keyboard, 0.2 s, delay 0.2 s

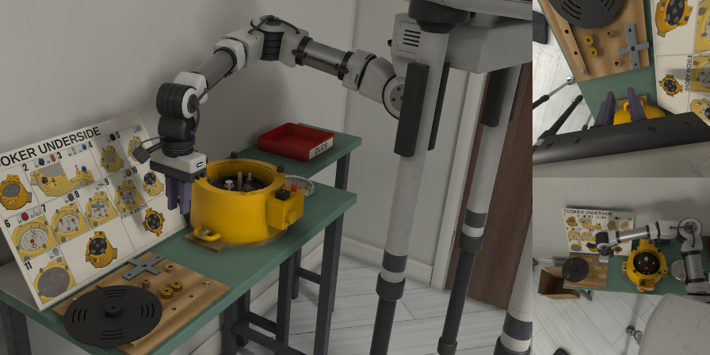R -160 541 1058, -1 100 -1, -83 0 55, 23. Base. Camera 1447, 2 41 91, 100 -4 0

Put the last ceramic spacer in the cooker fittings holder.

> d28 r6 w47
